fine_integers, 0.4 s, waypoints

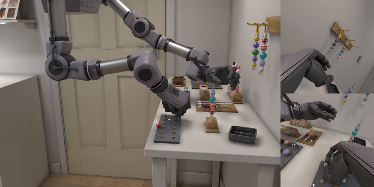R 451 -219 23, -5 44 -90, 100 -4 -7, 1, tips 15 34 108, 22 57 110, 5 43 69, -12 41 61, -27 39 55. L 619 -186 142, 0 -98 -19, -95 6 -29, 21, tips 15 -29 125, 22 -65 126, 5 -65 125, -12 -65 122, -32 -65 109. Base. Camera 481 -1140 338, -17 95 -25, 99 17 -2
45075,-21879,2325,-20021,-18926,-3853,67,1518,3440,10823,2173,5670,10973,500,4345,6851,-1151,4114,6082,-2733,3859,5539,61943,-18620,14179,11673,-15937,13078,2071,1526,-2903,12466,2204,-6476,12552,500,-6472,12537,-1238,-6506,12177,-3186,-6515,10929,0,0,0

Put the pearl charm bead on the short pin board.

45094,-21913,1593,-20024,-18926,-3859,41,1518,3640,10723,2175,5405,10838,500,4347,6907,-1138,4117,6073,-2709,3865,5532,61941,-18610,14180,11674,-15938,13077,2040,1528,-2988,12419,2198,-6471,12515,500,-6476,12542,-1265,-6506,12181,-3177,-6546,10928,0,-9,0
